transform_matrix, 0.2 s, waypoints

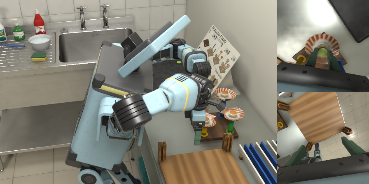R 333 -274 1190, 0 0 -100, 0 -100 0, 110. L 409 164 1006, 0 -1 -100, 68 73 0, 30. Base. Camera 154 -1362 2092, -3 83 -55, 100 2 -1
right matrix: 1.000 0.001 0.000 0.333 0.001 -1.000 -0.001 -0.274 0.000 0.001 -1.000 1.190; gripper: 0.110
left matrix: -0.730 0.684 -0.002 0.409 0.684 0.730 -0.005 0.164 -0.002 -0.005 -1.000 1.006; gripper: 0.030
base: 0.000 0.000 0.000

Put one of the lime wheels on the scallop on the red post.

left matrix: -0.730 0.683 -0.002 0.409 0.683 0.730 -0.005 0.164 -0.002 -0.005 -1.000 1.006; gripper: 0.045
